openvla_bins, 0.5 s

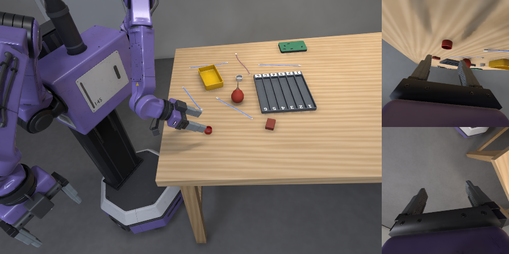R -283 189 532, 12 66 74, 53 -67 52, 94. L 30 -22 897, 84 24 49, -18 -72 67, 65. Base. Camera 719, -12 -66 -74

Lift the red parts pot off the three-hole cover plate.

128 128 128 128 128 128 255 131 130 131 128 128 127 176 128 128 128
